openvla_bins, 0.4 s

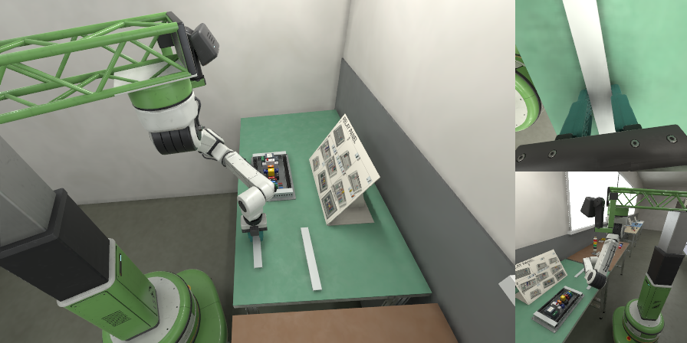R -5 263 991, 8 73 68, 99 -10 -2, 29. Base. Camera 877, -9 -73 -68

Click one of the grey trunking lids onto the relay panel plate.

132 80 108 128 128 128 0 128 128 128
